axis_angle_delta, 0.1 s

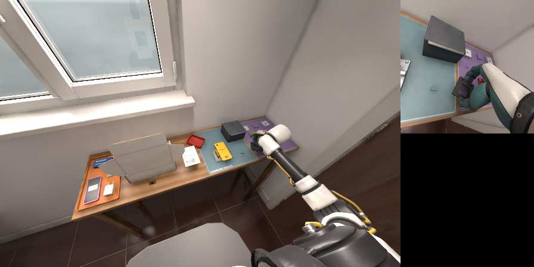R 461 -503 57, 0 0 -100, 89 -45 0, 50, tips 15 14 124, 24 79 125, 6 79 125, -10 42 56, -22 42 51. Base. Camera 102 -31 647, 66 -23 -71, -32 -95 2

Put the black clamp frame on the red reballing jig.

position: 0.6 -4.1 -0.1; rotation: 0.01 0.01 1.00 7.8; gripper: 3.5; thumb: 0.1 0.8 -0.1; index: -0.1 -0.4 0.0; middle: 0.0 -0.3 0.0; ring: 0.0 0.0 0.0; little: 0.0 0.0 0.0
base: 0.0 0.0 0.0
